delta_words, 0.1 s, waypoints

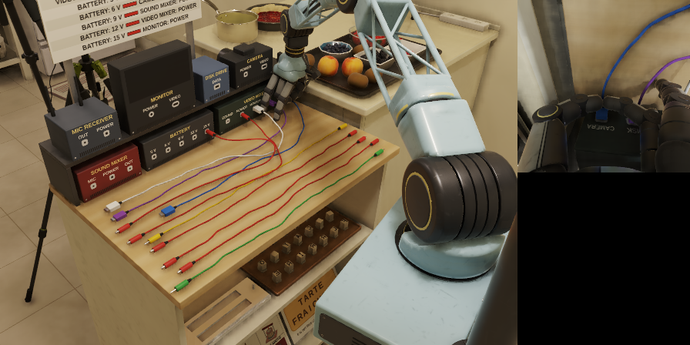R 100 793 1505, -4 99 12, -70 6 -71, 0, tips 0 -13 159, 30 96 176, 0 8 161, -30 95 176. Camera 832, 0 59 81, 100 0 0

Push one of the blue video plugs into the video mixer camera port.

R left 3 up 1 away 2 tipaway 0t500505497i500499500m500492495r500501500
